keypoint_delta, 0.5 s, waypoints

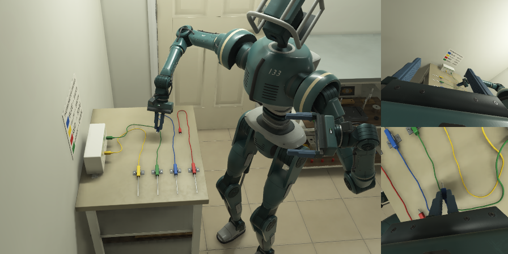R -120 1083 1333, -9 91 -39, -98 -1 21, 12. L 308 683 820, -99 7 12, 9 -34 94, 110. Base. Camera 1144, 2 63 78, 100 -3 0

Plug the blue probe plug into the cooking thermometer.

R447483373429500521465500537 L500500500 B500500500
